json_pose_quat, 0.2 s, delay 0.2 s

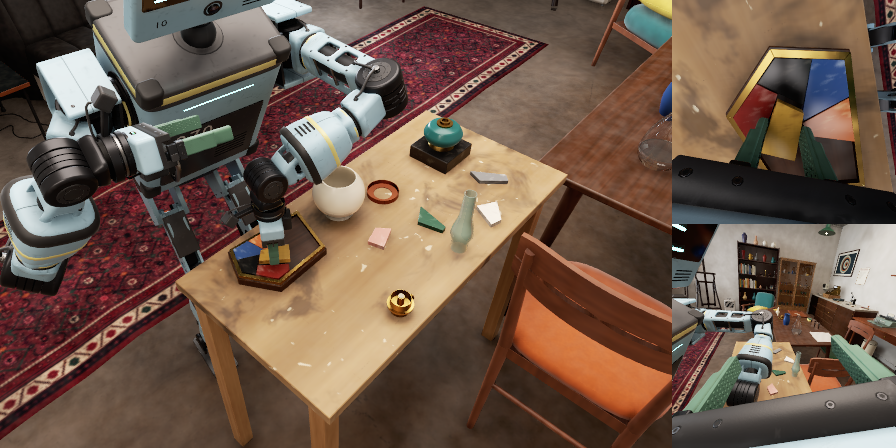R 470 -167 1260, 4 100 -7, 94 -2 34, 110. L 389 -37 832, -1 -1 -100, -89 46 1, 39. Base. Camera 1126 -442 1725, -56 45 -70, 62 78 0
{"right": {"position": [0.470, -0.167, 1.260], "rotation": [0.381, -0.433, -0.589, -0.567], "gripper": 0.110}, "left": {"position": [0.389, -0.037, 0.832], "rotation": [0.007, 0.522, -0.853, -0.001], "gripper": 0.039}, "base": [0.000, 0.000, 0.000]}

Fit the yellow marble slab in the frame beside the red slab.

{"right": {"position": [0.469, -0.167, 1.260]}, "left": {"position": [0.389, -0.037, 0.825], "gripper": 0.000}}
